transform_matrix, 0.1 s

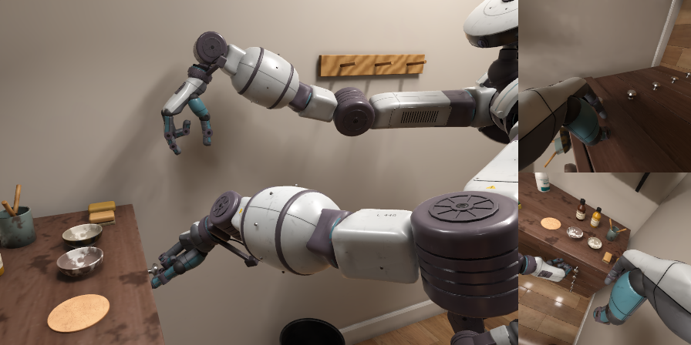R 894 277 1049, -20 -7 -98, 72 66 -20, 38, tips 21 18 153, 21 98 155, 9 54 92. L 854 506 785, 55 61 -57, -61 76 23, 9, tips 17 -37 153, 24 -78 155, 9 -55 93. Camera 362 1091 1275, 36 -88 -31, -92 -38 -1
right matrix: -0.661 0.723 -0.201 0.894 0.746 0.662 -0.074 0.277 0.080 -0.199 -0.977 1.049; gripper: 0.038; thumb: 0.021 0.018 0.153; index: 0.021 0.098 0.155; middle: 0.009 0.054 0.092
left matrix: -0.576 -0.608 0.546 0.854 -0.224 0.760 0.610 0.506 -0.786 0.229 -0.574 0.785; gripper: 0.009; thumb: 0.017 -0.037 0.153; index: 0.024 -0.078 0.155; middle: 0.009 -0.055 0.093

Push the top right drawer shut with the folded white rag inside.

right matrix: -0.661 0.723 -0.202 0.895 0.746 0.662 -0.074 0.277 0.080 -0.200 -0.977 1.048; index: 0.021 0.097 0.155; middle: 0.009 0.055 0.092
left matrix: -0.576 -0.606 0.549 0.857 -0.222 0.762 0.608 0.509 -0.787 0.228 -0.573 0.786; gripper: 0.014; thumb: 0.016 -0.032 0.154; index: 0.024 -0.078 0.156
